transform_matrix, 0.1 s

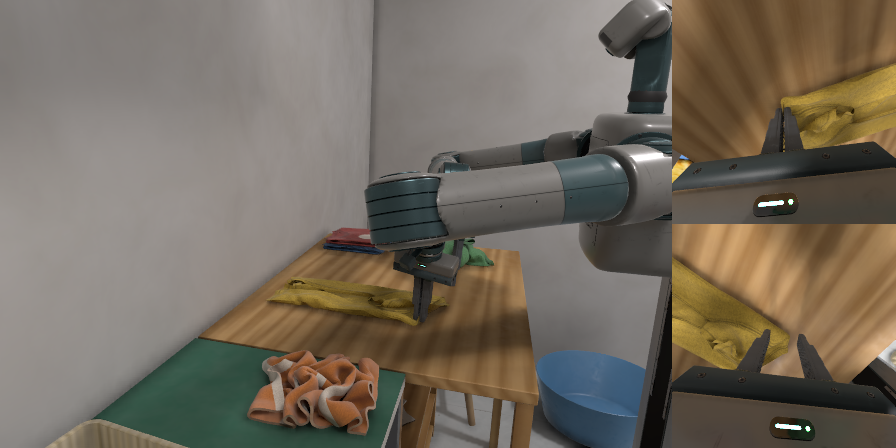R 428 -86 816, 6 3 -100, -93 -37 -7, 51. L 456 61 781, 7 -29 -96, 98 -18 12, 4. Base. Camera 334 1135 1254, 28 -93 -24, -96 -29 1
right matrix: 0.369 -0.927 0.061 0.428 -0.929 -0.368 0.035 -0.086 -0.010 -0.069 -0.998 0.816; gripper: 0.051
left matrix: 0.205 0.977 0.066 0.456 0.941 -0.178 -0.289 0.061 -0.270 0.122 -0.955 0.781; gripper: 0.004
base: 0.000 0.000 0.000

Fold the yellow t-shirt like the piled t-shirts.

right matrix: 0.370 -0.927 0.064 0.427 -0.929 -0.370 0.020 -0.067 0.005 -0.067 -0.998 0.792
left matrix: 0.183 0.981 0.064 0.455 0.930 -0.151 -0.334 0.062 -0.318 0.121 -0.940 0.781; gripper: 0.000
